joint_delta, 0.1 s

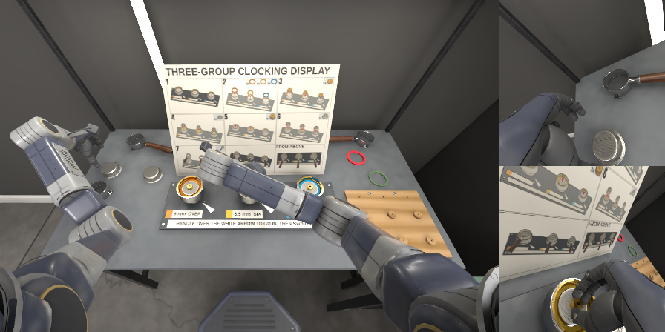R joints -8 46 -61 76 4 -115 109, 473 -2 68, -1 0 -100, 61 -79 0, 10, tips 14 32 124, 24 58 125, 6 57 125, -10 43 56, -22 42 51. L joints 31 47 14 58 5 -70 -24, 583 535 91, 0 0 -100, -94 -34 0, 75, tips 15 -2 124, 24 -92 125, 6 -92 125, -10 -40 66, -21 -40 59. Torso joints 664. Base. Head 0 53. Camera 108 1 659, 60 0 -80, 0 -100 0

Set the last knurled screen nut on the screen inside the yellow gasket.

R504497494503498509490498t500499500i500501500m500501500r500500500l501499501 L500501500498500501500499t500500500i500500500m500500500l500500500 B500500500
